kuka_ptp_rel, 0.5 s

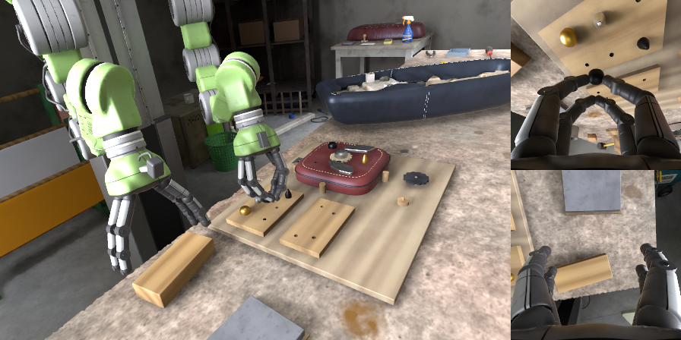R joints 17 -29 75 79 130 134 -152, 482 -323 135, 31 -9 -95, -10 -99 7, 126, tips 18 -74 147, 18 74 147, -18 74 147, -18 -74 147. L joints -33 4 37 81 131 129 51, 515 -75 90, 30 -15 -94, 43 90 0, 16, tips 18 16 146, 18 -16 146, -18 -6 146, -18 5 147. Torso joints 750. Base. Camera 899 -543 472, -59 66 -47, 78 61 -12

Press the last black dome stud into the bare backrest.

R: PTP_REL {A1 0.08, A2 0.10, A3 -0.07, A4 -0.09, A5 0.08, A6 -0.05, A7 -0.02}
L: PTP_REL {A1 11.91, A2 -10.13, A3 7.03, A4 7.78, A5 -4.59, A6 8.00, A7 -8.06}
L: GRIP(1.7)
